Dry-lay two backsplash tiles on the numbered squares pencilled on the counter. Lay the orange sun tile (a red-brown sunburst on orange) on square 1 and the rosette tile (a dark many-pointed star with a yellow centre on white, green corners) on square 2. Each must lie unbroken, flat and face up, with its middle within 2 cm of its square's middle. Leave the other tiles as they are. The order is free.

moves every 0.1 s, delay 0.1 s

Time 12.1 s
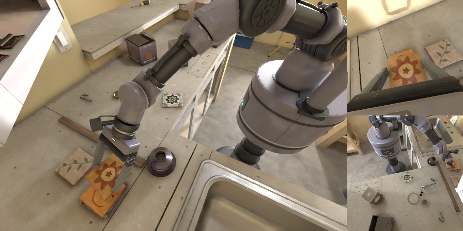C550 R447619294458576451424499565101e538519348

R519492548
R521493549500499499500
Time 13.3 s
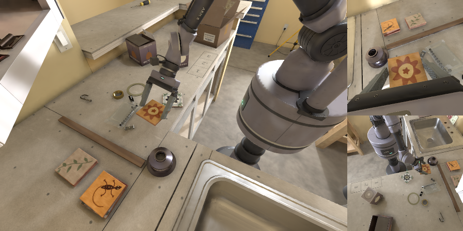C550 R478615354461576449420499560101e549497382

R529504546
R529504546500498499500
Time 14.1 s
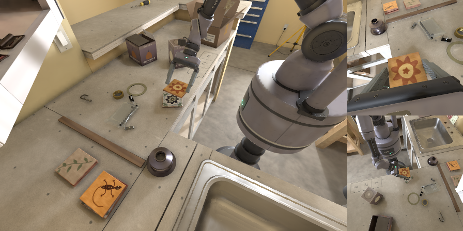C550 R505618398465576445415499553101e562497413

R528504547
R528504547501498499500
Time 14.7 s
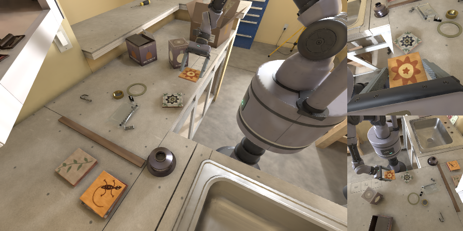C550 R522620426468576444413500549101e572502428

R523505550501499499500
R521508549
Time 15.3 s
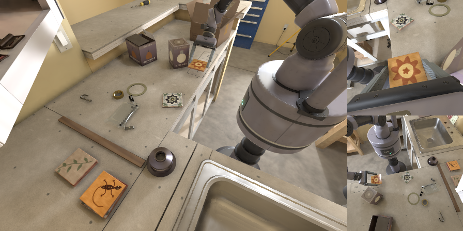C550 R536626456470576443412500547101e581518443

R502522505
R501515501
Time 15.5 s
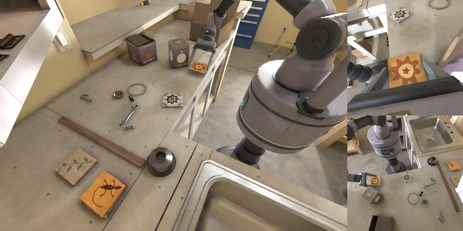C550 R537633459470576443412500547101e581525446

R500509501
R500504500500500500500
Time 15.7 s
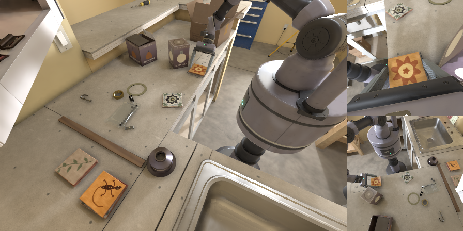C550 R537635459470577443412500547101e581526447

R500501500
hold
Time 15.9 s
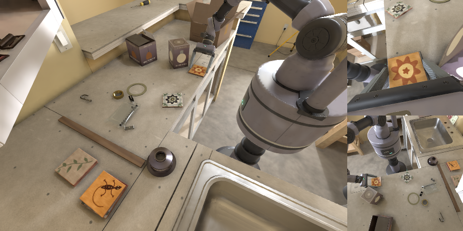C550 R537636459469577443412500547101e581527447

hold
R500500500500500500510
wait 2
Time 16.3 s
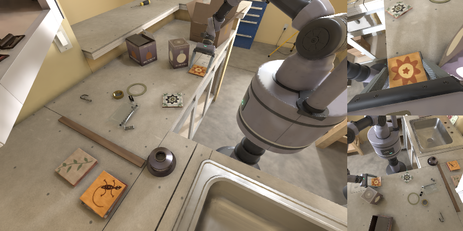C550 R537636459469577444412500547101e581527447

hold
hold
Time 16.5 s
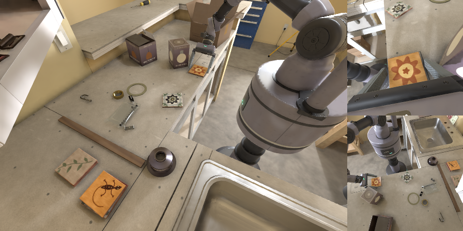C550 R537636459469577444412500547110e581527447

hold
R500497500
R500491500
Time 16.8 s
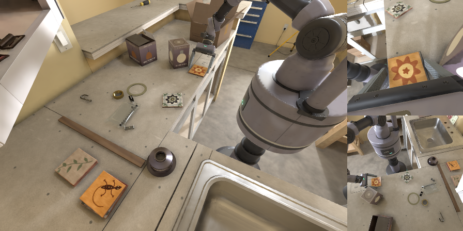C550 R537636459469577443412500547110e581527447

R500483498
R499475494
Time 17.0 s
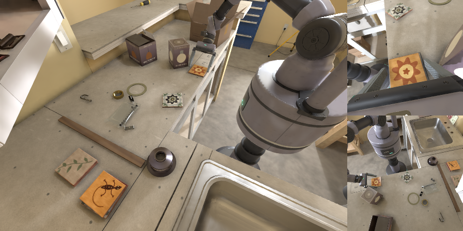C550 R537634459469577444412500548110e581525446

R495473486
R492477476500499499500
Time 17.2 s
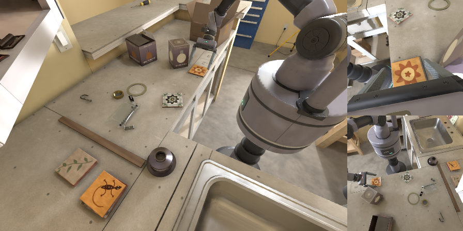C550 R536626456469577444412499548110e581517443

R489484467503497498500
R487493460507494496500
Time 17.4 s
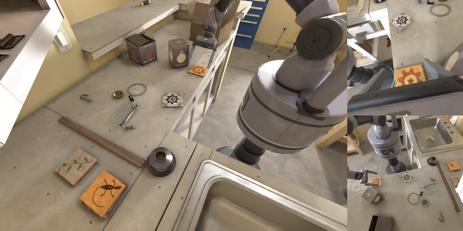C550 R535623451470578445412500547110e581514441

R485500458509491495500
R483503460511490495500
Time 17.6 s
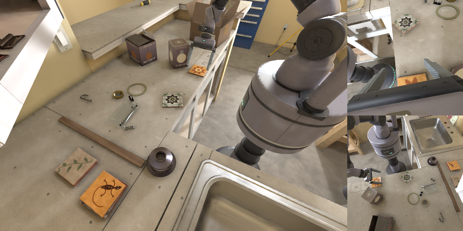C550 R531622442476582449409500542110e577507435

R481504462513489495500
R479505463513489495500
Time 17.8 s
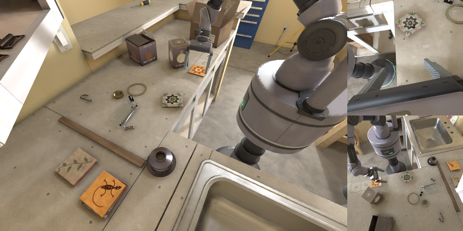C550 R527623433483588455406500535110e572502428

R477506465513490496500
R476506467513490497500
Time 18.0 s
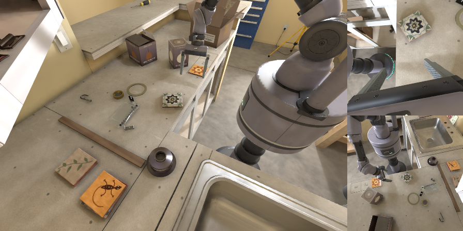C550 R522625425490592463404500527110e566499420

R475506467513490498500
R474506467514490498500
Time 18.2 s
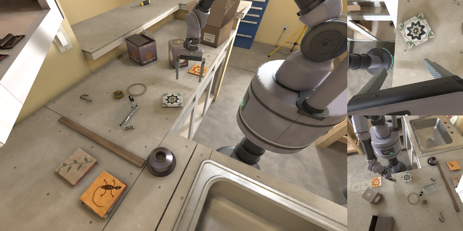C550 R517626417495596472402500519110e561497411

R474507468514490499500
R473507468514490500500
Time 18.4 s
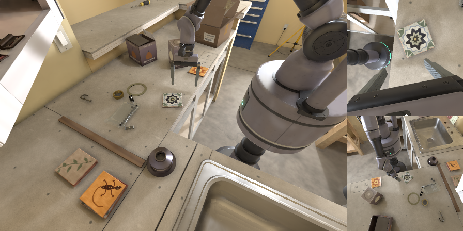C550 R511628410498598483401500511110e556497403

R474506470512491500500
R476505472509494500500
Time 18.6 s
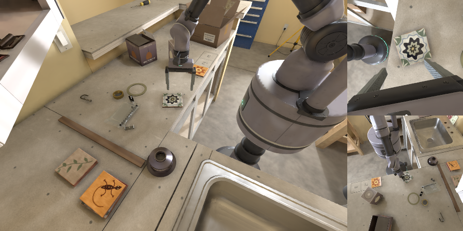C550 R505629403500600493400500504110e552497395

R481504478505496500500
R487503485502498501500
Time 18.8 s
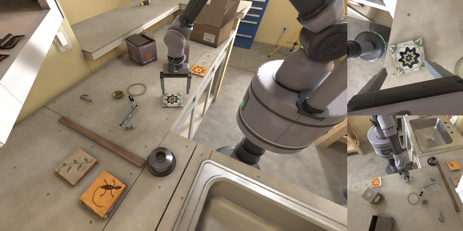C550 R499631396501600499400501499110e547500386

R493502491
hold
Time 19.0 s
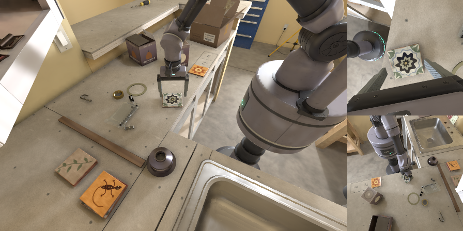C550 R497631394500600500400500499110e546500385

R500500499500500500500
R500500500
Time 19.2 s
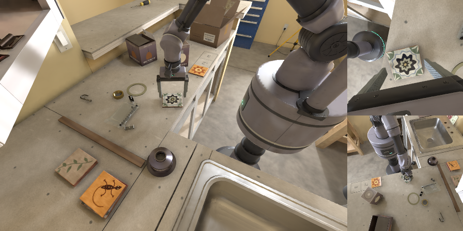C550 R497631394500600500400500499110e546501384

hold
R500502500
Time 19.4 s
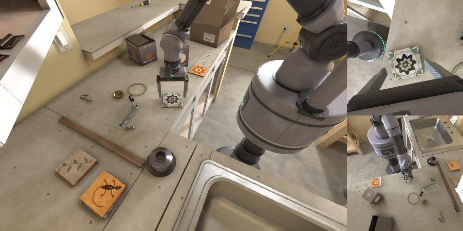C550 R497631394500600500400500499110e546501384

R499507500
R499511500
